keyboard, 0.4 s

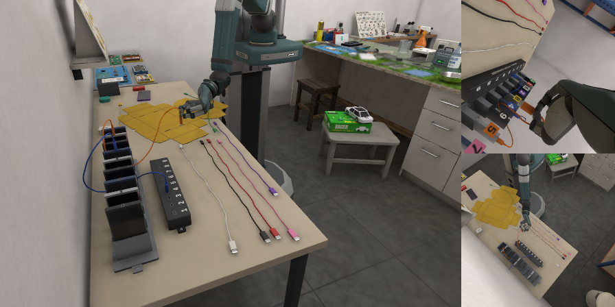R -168 366 858, -88 19 -44, 45 1 -89, 0, tips 17 40 107, 19 53 109, 7 45 63. Base. Camera 556, 0 51 86, 100 0 0

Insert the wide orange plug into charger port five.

> a3 f5 s93 i2 q3 l1
